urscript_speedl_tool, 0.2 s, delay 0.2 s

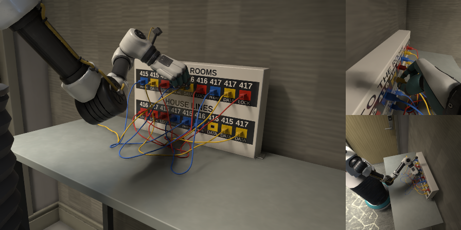R 42 156 972, 38 81 44, 81 -6 -59, 3, tips 17 34 124, 16 59 126, 6 45 62, -10 43 56, -22 42 51. Base. Camera 1219, 1 26 97, 100 -3 0

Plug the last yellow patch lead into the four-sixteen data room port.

speedl(in_tool([0.020, 0.001, 0.007, -0.09, -0.01, 0.05]), a=5)
rq_move(255)
set_thumb([0.000, 0.000, 0.000])
set_index([0.000, 0.000, 0.000])
set_middle([0.000, 0.000, 0.000])
set_ring([0.000, 0.000, 0.000])
set_little([0.000, 0.000, 0.000])
set_base([0.000, 0.000, 0.00])
